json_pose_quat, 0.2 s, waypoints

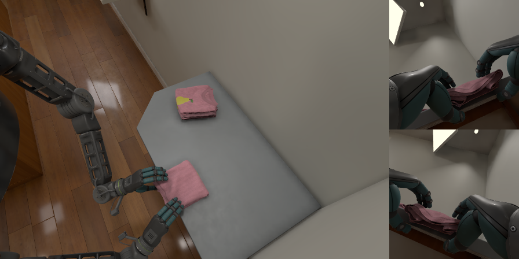R 426 -190 1, 79 53 -30, 31 6 95, 59, tips 15 10 124, 21 84 125, 4 84 126, -13 84 121. L 408 -95 0, 94 -16 -30, -31 -5 -95, 61, tips 15 -10 124, 21 -87 125, 4 -84 126, -13 -84 121. Base. Camera 421 -390 816, 18 50 -85, 95 -30 2
{"right": {"position": [0.426, -0.190, 0.001], "rotation": [0.247, 0.421, 0.687, 0.539], "gripper": 0.059, "thumb": [0.015, 0.010, 0.124], "index": [0.021, 0.084, 0.125], "middle": [0.004, 0.084, 0.126], "ring": [-0.013, 0.084, 0.121]}, "left": {"position": [0.408, -0.095, 0.000], "rotation": [0.357, -0.550, 0.587, -0.474], "gripper": 0.061, "thumb": [0.015, -0.010, 0.124], "index": [0.021, -0.087, 0.125], "middle": [0.004, -0.084, 0.126], "ring": [-0.013, -0.084, 0.121]}, "base": [0.000, 0.000, 0.000]}

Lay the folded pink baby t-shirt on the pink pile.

{"right": {"position": [0.426, -0.190, 0.005], "gripper": 0.046, "thumb": [0.015, 0.017, 0.124], "index": [0.021, 0.075, 0.125], "middle": [0.004, 0.076, 0.126], "ring": [-0.013, 0.076, 0.121]}, "left": {"position": [0.408, -0.095, 0.004], "gripper": 0.047, "thumb": [0.015, -0.017, 0.124], "index": [0.021, -0.079, 0.125], "middle": [0.004, -0.076, 0.126], "ring": [-0.013, -0.076, 0.121]}}
